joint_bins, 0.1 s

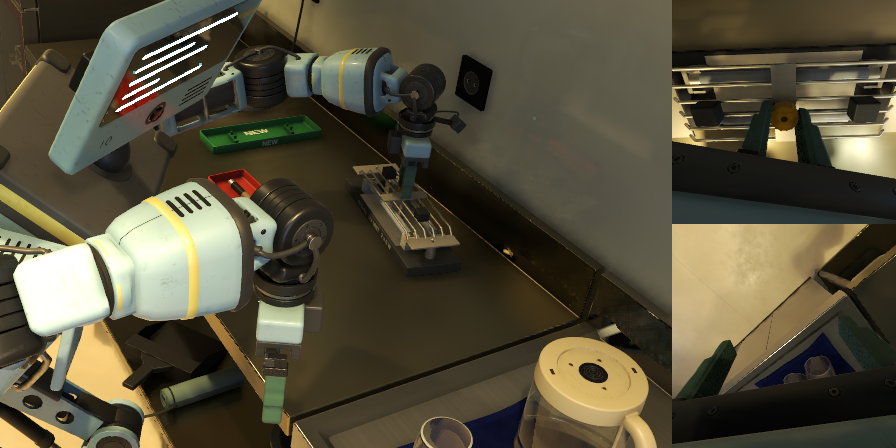R joints 24 129 33 110 131 -91 36, 424 -338 211, 0 0 -100, 0 100 0, 110. L joints 140 40 -95 64 -83 99 27, 646 350 89, 0 0 -100, 6 -100 0, 25. Torso joints 249. Base. Camera 415 -1079 881, 6 85 -53, 99 -1 11

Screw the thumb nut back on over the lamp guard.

128 128 128 128 128 128 128 255 127 129 130 129 127 128 86 45 128 128 128 128
